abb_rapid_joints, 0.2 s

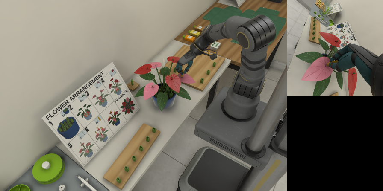R joints 84 -19 55 140 66 65 -125, 351 -2 228, 10 3 -99, 56 82 8, 2, tips 13 30 104, 18 45 105, 3 44 105. Torso joints 576. Base. Camera -40 738 980, 45 -51 -74, -79 -60 -7
MoveAbsJ [83.7,-18.6,54.7,140.2,66.3,65.5,-124.8], vmax, fine, tool0;
g_MoveTo 2.1;
Set_thumb [13.2,29.8,103.8];
Set_index [18.0,44.8,104.6];
Set_middle [3.0,44.3,105.3];
Set_torso [575.7];
Set_base [0.0,0.0,0.0];

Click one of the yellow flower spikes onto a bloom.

MoveAbsJ [83.8,-18.0,55.0,140.4,66.4,64.8,-125.1], vmax, fine, tool0;
g_MoveTo 0.0;
Set_thumb [13.2,35.6,102.0];
Set_index [17.6,41.3,103.2];
Set_middle [3.9,41.3,103.9];
